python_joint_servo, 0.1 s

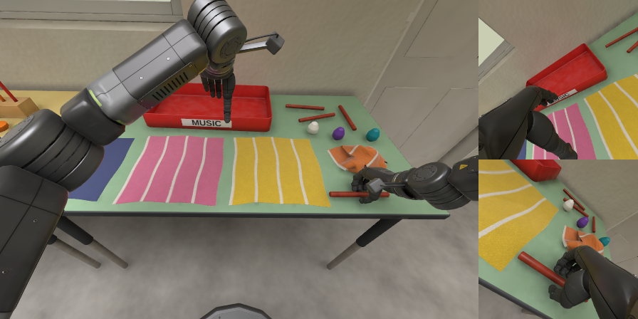R joints -21 132 -22 122 -3 -20 137, 406 -433 15, 0 0 -100, 99 -14 0, 27, tips 15 28 123, 21 69 125, 4 71 125, -12 70 122, -28 73 109. L joints 97 3 -65 74 48 -98 60, 595 -49 233, 0 0 -100, -100 0 0, 96, tips 15 12 123, 21 -106 124, 4 -106 125, -13 -107 122, -28 -104 102. Torso joints 206. Base. Head -9 40. Camera 141 -14 512, 67 -11 -73, -15 -99 2
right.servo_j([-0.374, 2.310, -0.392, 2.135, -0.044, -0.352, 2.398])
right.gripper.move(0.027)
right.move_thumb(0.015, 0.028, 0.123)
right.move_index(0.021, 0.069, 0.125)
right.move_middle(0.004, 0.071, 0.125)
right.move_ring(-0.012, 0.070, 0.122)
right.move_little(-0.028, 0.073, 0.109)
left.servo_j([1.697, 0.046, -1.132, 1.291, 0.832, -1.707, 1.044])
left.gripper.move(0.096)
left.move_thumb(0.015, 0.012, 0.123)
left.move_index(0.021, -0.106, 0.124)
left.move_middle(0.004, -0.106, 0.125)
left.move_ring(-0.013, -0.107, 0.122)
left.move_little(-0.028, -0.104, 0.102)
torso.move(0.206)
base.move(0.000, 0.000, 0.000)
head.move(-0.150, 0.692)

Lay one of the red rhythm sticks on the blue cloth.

right.gripper.move(0.006)
right.move_thumb(0.016, 0.043, 0.119)
right.move_index(0.021, 0.062, 0.123)
right.move_middle(0.004, 0.066, 0.123)
